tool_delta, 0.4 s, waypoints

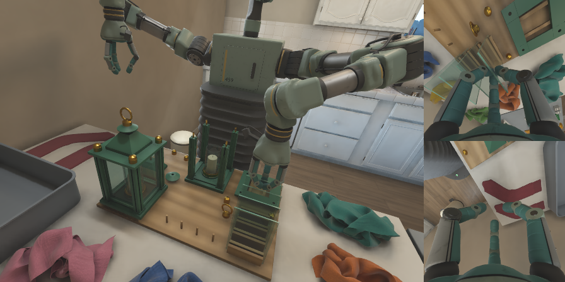R -307 169 753, 0 100 0, -98 0 -22, 34, tips 0 -25 146, 22 13 146, -22 13 146. L 174 363 423, 1 100 2, 36 -2 93, 0, tips 0 9 146, 5 -4 146, -6 -4 146. Base. Camera 530, 5 50 87, 100 -9 0

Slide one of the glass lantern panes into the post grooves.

R500500500500500500501i500501500m500500500 L500500474500500500522t500479487i475516479m524515480 B500500500
